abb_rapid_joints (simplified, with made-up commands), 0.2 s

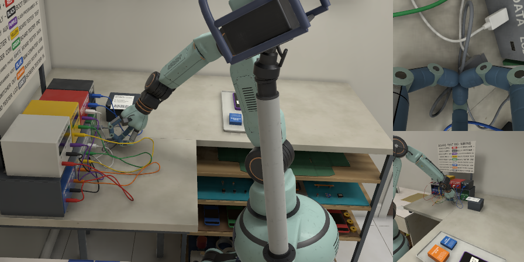R joints 13 4 121 58 28 -28, 488 -22 879, 50 25 -83, 76 -59 28, 1, tips 0 -8 133, 9 5 130, -6 6 133. Torso joints 114. Base. Camera -117 1117 1683, 24 -83 -51, -95 -31 6
MoveAbsJ [13.3,3.7,120.5,58.0,28.0,-27.7], v10, fine, tool0;
g_MoveTo 1.4;
Set_thumb [0.0,-7.7,133.2];
Set_index [8.6,4.6,130.3];
Set_middle [-6.2,6.0,133.0];
Set_torso [114.4];
Set_base [0.0,0.0,0.0];

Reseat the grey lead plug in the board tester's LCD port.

MoveAbsJ [13.8,2.9,121.6,58.5,28.2,-28.5], v40, fine, tool0;
g_MoveTo 0.0;
Set_thumb [0.0,-2.6,129.5];
Set_index [6.8,3.8,129.4];
Set_middle [-0.3,0.7,128.4];
